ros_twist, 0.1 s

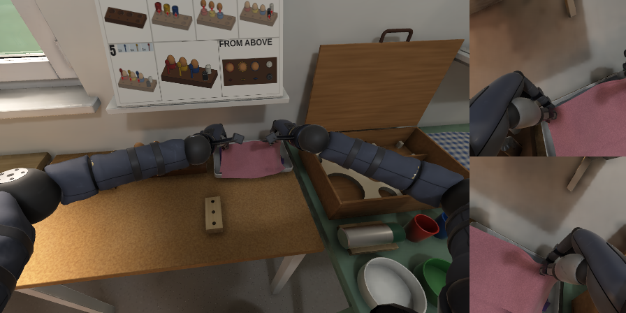R 634 -256 127, 33 15 -93, 94 -8 32, 0, tips 15 45 125, 16 58 127, 7 45 63, -10 43 56, -22 41 51. L 646 -94 132, 26 -36 -89, -94 11 -32, 0, tips 16 -44 125, 17 -57 127, 6 -45 63, -10 -43 56, -22 -42 51. Base. Head -12 46. Camera 129 -17 616, 68 -14 -72, -21 -98 0

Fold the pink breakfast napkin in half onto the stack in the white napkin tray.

right_twist: {linear: {x: 0.025, y: -0.001, z: 0.016}, angular: {x: -0.02, y: -0.10, z: 0.03}}
right_gripper: {position: 0.000}
right_thumb: {thumb_x: 0.000, thumb_y: 0.000, thumb_z: 0.000}
right_index: {index_x: 0.000, index_y: 0.000, index_z: 0.000}
right_middle: {middle_x: 0.000, middle_y: 0.000, middle_z: 0.000}
right_ring: {ring_x: 0.000, ring_y: 0.000, ring_z: 0.000}
right_little: {little_x: 0.000, little_y: 0.000, little_z: 0.000}
left_twist: {linear: {x: 0.023, y: 0.002, z: 0.019}, angular: {x: -0.02, y: -0.10, z: 0.00}}
left_gripper: {position: 0.001}
left_thumb: {thumb_x: 0.000, thumb_y: 0.000, thumb_z: 0.000}
left_index: {index_x: 0.000, index_y: 0.000, index_z: 0.000}
left_middle: {middle_x: 0.000, middle_y: 0.000, middle_z: 0.000}
left_ring: {ring_x: 0.000, ring_y: 0.000, ring_z: 0.000}
left_little: {little_x: 0.000, little_y: 0.000, little_z: 0.000}
cmd_vel: {linear: {x: 0.000, y: 0.000}, angular: {z: 0.00}}
head: {pan: 0.00, tilt: 0.00}
